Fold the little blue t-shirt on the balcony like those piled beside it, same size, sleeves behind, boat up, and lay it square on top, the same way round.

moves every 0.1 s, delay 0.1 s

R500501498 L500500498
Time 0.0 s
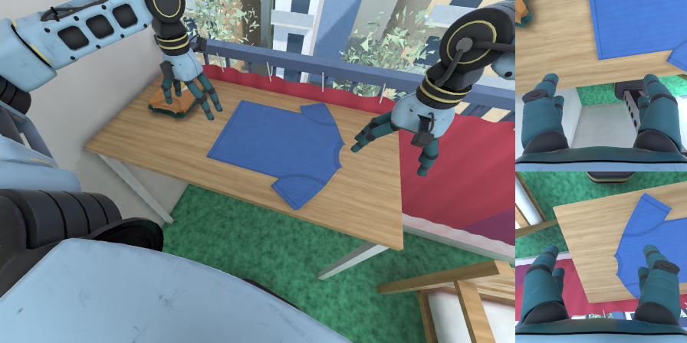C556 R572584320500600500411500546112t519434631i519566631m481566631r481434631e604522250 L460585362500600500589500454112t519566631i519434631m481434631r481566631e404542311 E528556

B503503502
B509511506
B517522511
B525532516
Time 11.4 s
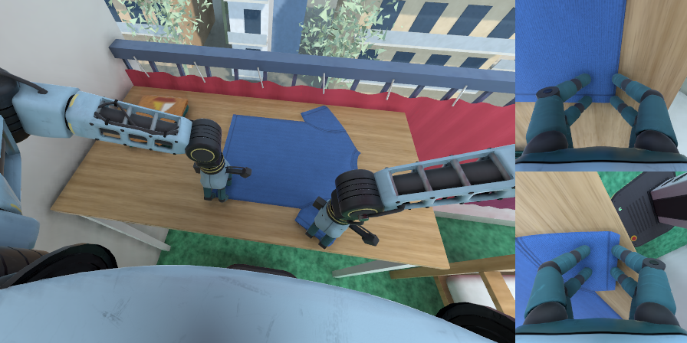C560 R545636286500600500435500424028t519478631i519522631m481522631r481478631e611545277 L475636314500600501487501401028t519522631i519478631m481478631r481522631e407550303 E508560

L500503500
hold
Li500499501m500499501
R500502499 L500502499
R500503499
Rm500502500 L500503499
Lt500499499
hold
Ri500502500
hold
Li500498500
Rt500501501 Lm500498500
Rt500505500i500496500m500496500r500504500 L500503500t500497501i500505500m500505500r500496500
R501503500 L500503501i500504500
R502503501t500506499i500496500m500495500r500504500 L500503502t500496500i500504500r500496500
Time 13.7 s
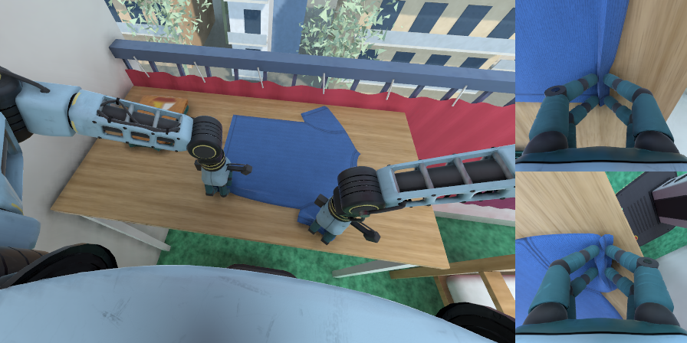C560 R546636287500600500436500424006t519491631i519513631m481512631r481488631e612545276 L476636316500600501487501401005t519509631i519488631m481490631r481512631e408550304 E508560

Rt500505500i500496500r500499500 L500503501t500495500m500504501r500496501
Rt500505500i500501501 Lt500494499i500499500m500505500r500495500
Rt500505498i500494498m500495498r500506498 Lt500498499m500506499r500493499
Rt500514492i500479489m500479491r500521490 Lm500502499r500492499
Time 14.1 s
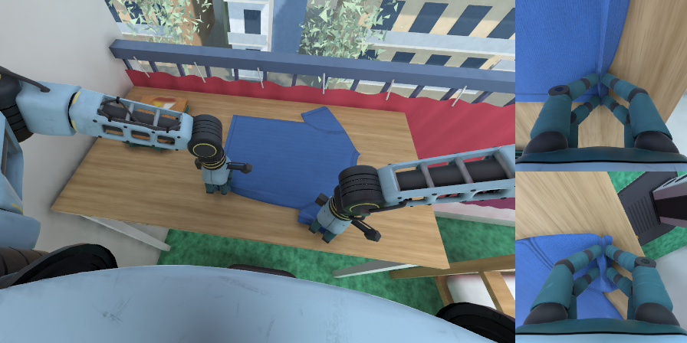C560 R547636288500600500435500424002t519494632i519512631m481514631r481489631e612545277 L476636317500600501487501401001t519507632i519489632m481492632r481510632e408550304 E508560

Rt500522485i500466479m500468481r500533480 L500503499t500492496i500511496m500510495r500489495
Rt500525483i500463475m500467478r500532477 Lt500483491i500525488m500524486r500475486
Lt500475485i500536477m500536475r500465474
Lt500473482i500538474m500538471r500462471
Ri500465476
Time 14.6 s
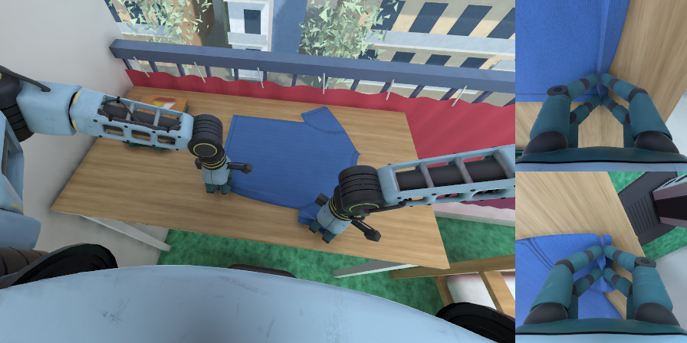C560 R547636288500600500435500424000t518495631i519510630m481510629r481495629e612545276 L476636317499600500487500401000t519506631i519490631m481492632r481508632e408550304 E508560

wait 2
R500499500500498501500 L500502499499501499500
R500495500500496501500e507501493 L500501500498501499500
R500491502500495501500e509501491 L500499500497500499500
R501489502499494501500e508500491 L500498500
R501488504499494501500 L500497501498500500500
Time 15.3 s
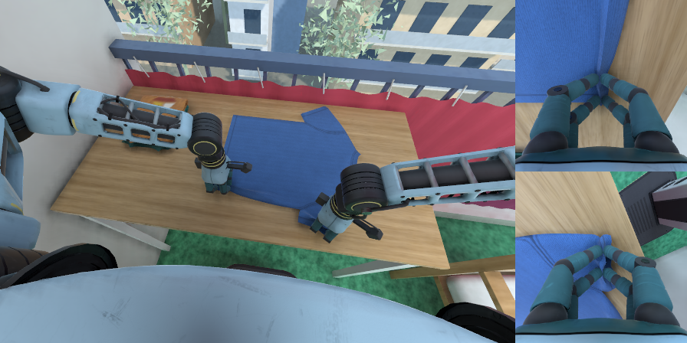C560 R547634288499600500438499421000t518495631i519510630m481510629r481495629e614545275 L476635317500600498486498401000t519506631i519490631m481492632r481508632e408550304 E508560

R501488505498493501500 L500497502498500500500
R501487508498493502500 L500497503497500500500
R501487510498493502500 L500497503497500500500
R501487511498493501500 L501496503497500500500
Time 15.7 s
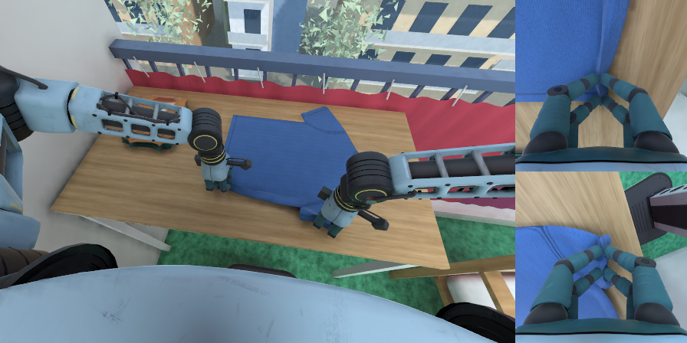C560 R547629290498600497445496417000t518495631i519510630m481510629r481495629e615544272 L476634318500600495487495401000t519506631i519490631m481492632r481508632e408549304 E508560

R502487512498492501500 L501496504497500501500
R502487513498491501500 L501496504497500501500
R502487515497491501500 L501497505497500500500
R502487515497491501500 L501497505497500500500
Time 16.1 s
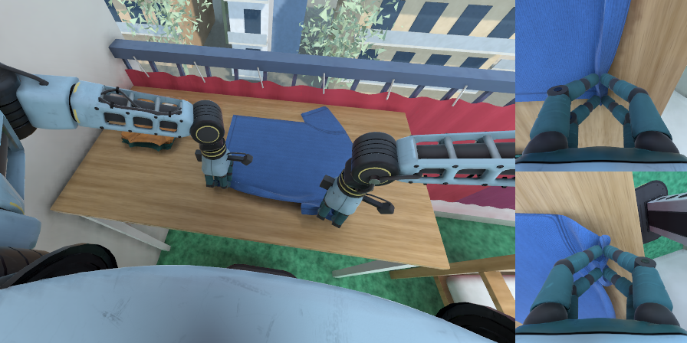C560 R548624294496600494453493412000t518495631i519510630m481510629r481495629e616541272 L476633319499600492487492401000t519506631i519490631m481492632r481508632e409549304 E508560

R502487516497491501500 L500497505497500500500
R502486517498491502500 L500496505497500501500
R502486518498490501500 L501496505496500501500
R502486519497490501500 L501496506496500501500
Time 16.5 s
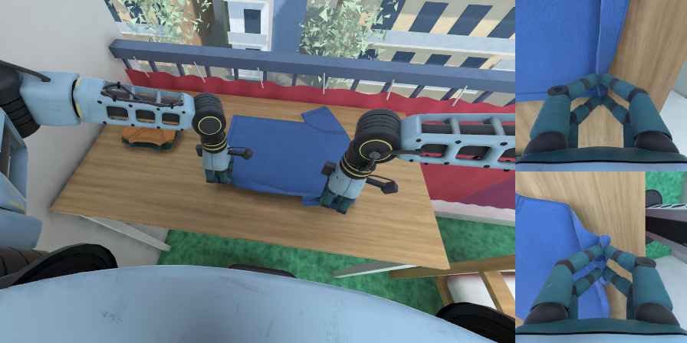C560 R548619300496599490464489408000t518495631i519510630m481510629r481495629e615540272 L476631321499599488487488402000t519506631i519490631m481492632r481508632e410549305 E508560

R503487520497490501500 L501496506496500500500
R503488522497490501500 L501496508497501500500
R503490524497490501500 L501497508497500500500
R503492526497490501500 L501497508496500501500
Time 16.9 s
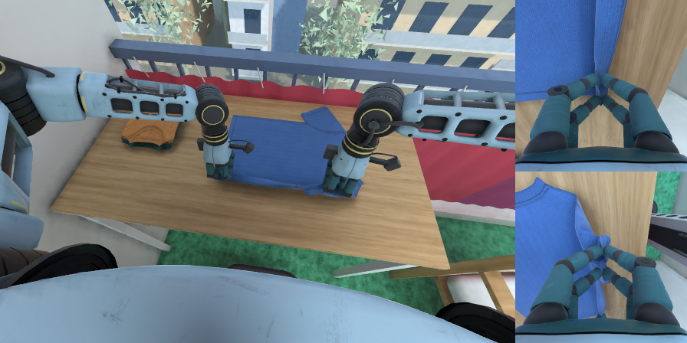C560 R549614307496599486476485404000t518495631i519510630m481509629r481495629e613539274 L477629324499598483487483402000t519506631i519490631m481492632r481508632e411549306 E508560

R503494527497490500500 L501498509496500501500
R504497528497490500500 L501499509496500501500
R504500528497490500500 L501500509496500500500
R503505527497490500500e482502516 L502501509496500500500
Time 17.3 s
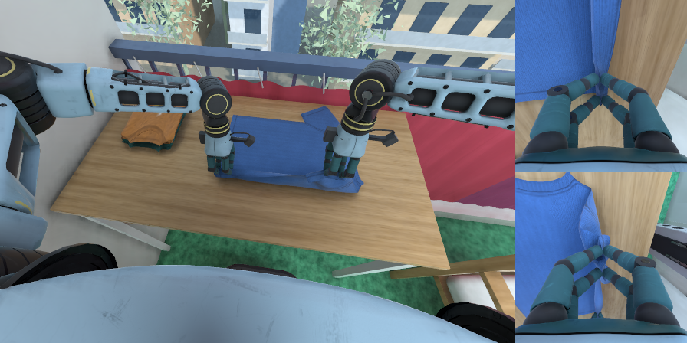C560 R550611317497598481488481403000t518495631i519510630m481509629r481495629e608539279 L477628327498597478487478403000t519506631i519490631m481492632r481508632e414549307 E508560

R503507526498489500500e481503516 L502502508497500500500
R503510524498489500500e481504515 L501503508497500501500
R503511522498490500500 L501503507497500501500
R503513520498490500500 L501503507496500501500
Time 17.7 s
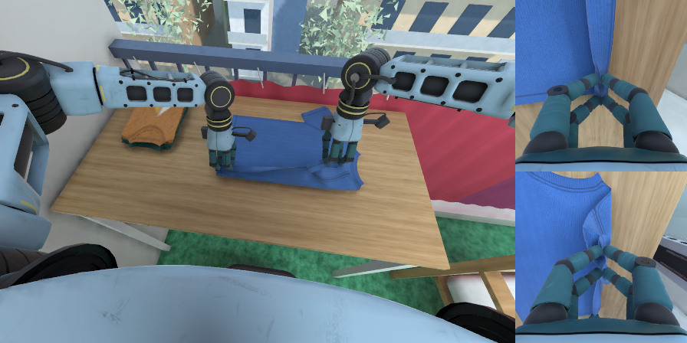C560 R552613327500597476501476403000t518495631i519510630m481509629r481495629e602540285 L478628330497596473487473405000t519506631i519490631m481492632r481508632e417550308 E508560

R502513519498490500500 L501503506496500500500
R502513518497490499500 L501504505497500500500
R502513517498491499500 L500504505497500500500
R502513516498491499500 L501504505497500501500
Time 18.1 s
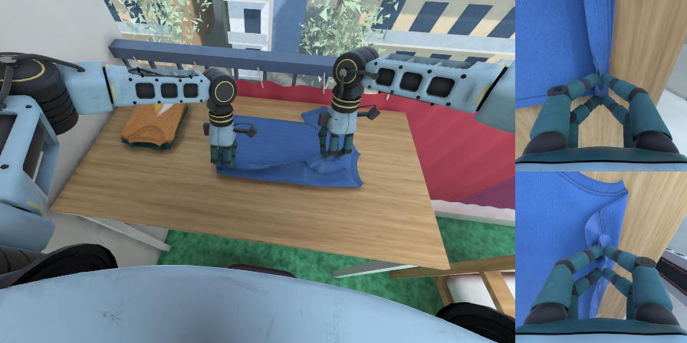C560 R553617334503596473513473405000t518495631i519510630m481509629r481495629e595544289 L478629332497595468487468406000t519506632i519490631m481492632r481508632e420552309 E508560

R502513515498491499500 L501503505497500501500
R502513514498491499500 L501503504497500501500
R501513513498492499500 L501504504497501500500
R501514512498492499500 L500504504497500500500
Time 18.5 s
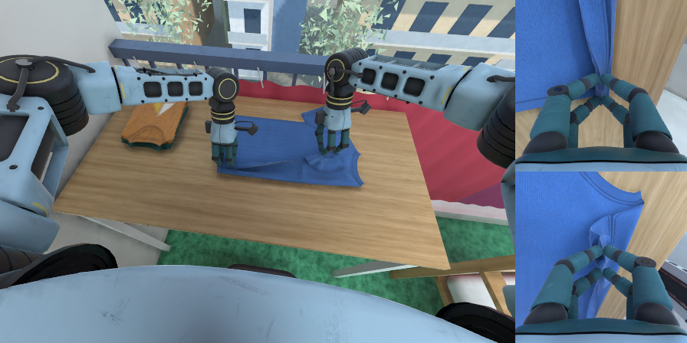C560 R553622340507595470523469408000t518495631i519510630m481509629r481495629e587548293 L478630334496593465488464407000t519506632i519490631m481492632r481508632e423553310 E508560

R501514511499492499500 L500504503497500500500
R501514509499492499500 L501504502
R501513507499493499500 L501504502498500501500
R501513505499494499500 L500504501498500501500
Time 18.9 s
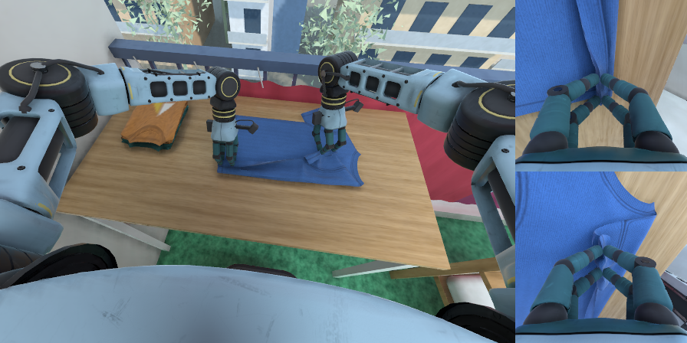C560 R554627344511594468531466411000t518495631i519510630m481509629r481495629e580552295 L478631336496592461487461409000t519506632i519490631m481492632r481508632e425555311 E508560

R500513503499494499500 L500504501
R500512502499494499500 L500504500498500500500
R500511501499495499500 L500503500
L500502499499500500500
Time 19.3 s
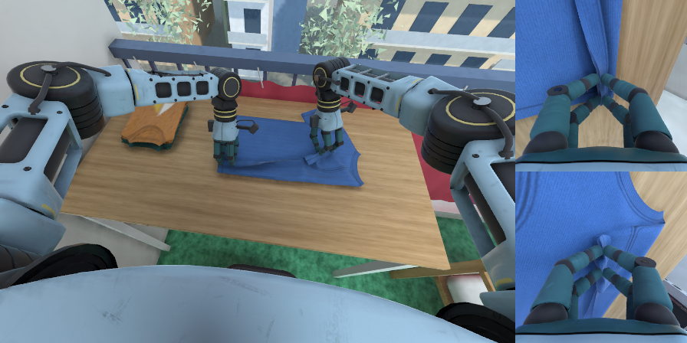C560 R554631346514593467537464415000t518495631i519510630m481509629r481495629e574556296 L478633336495591459488459410000t519506632i519490631m481492632r481508632e427556311 E508560

hold
hold
R501501498
hold
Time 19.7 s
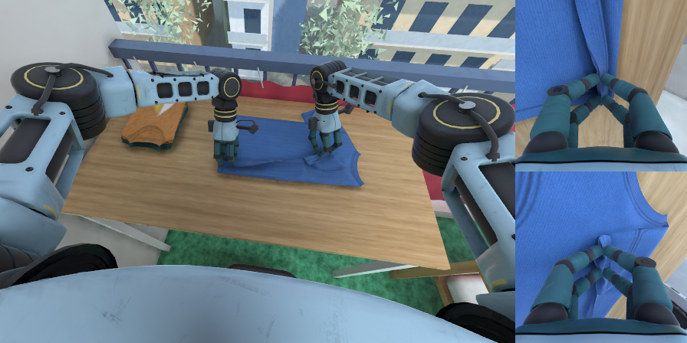C560 R554633346516593467539463416000t518495631i519510630m481509629r481495629e572558297 L478633337495591458488458410000t519506632i519490631m481492632r481508632e428557311 E508560

R500500498
R500496495501501500500
R500491492501503500500 L500499498501500500500
R500486488501504501500 L500498497
